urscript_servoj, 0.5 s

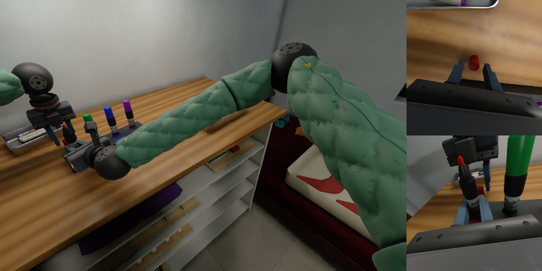R joints 101 2 -112 113 -5 -51 -68, 607 399 57, 52 83 -18, 85 -53 0, 21. L joints 102 74 -100 114 94 -91 -100, 669 468 39, 0 0 -100, 65 -76 0, 40. Torso joints 442. Base. Camera 148 5 436, 80 -1 -59, -1 -100 1
servoj([1.7543, 0.0290, -1.9465, 1.9735, -0.0890, -0.8863, -1.1820]) # right
rq_move(207) # right
servoj([1.7880, 1.2906, -1.7376, 1.9839, 1.6369, -1.5804, -1.7443]) # left
rq_move(162) # left
set_torso([0.442])
set_base([0.000, 0.000, 0.0000])

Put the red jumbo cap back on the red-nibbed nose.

servoj([1.7526, 0.0289, -1.9471, 1.9733, -0.0913, -0.8869, -1.1818]) # right
rq_move(254) # right
servoj([1.7802, 1.2899, -1.7675, 1.9862, 1.6204, -1.5465, -1.7425]) # left
set_torso([0.443])
set_base([0.000, 0.000, -0.0002])
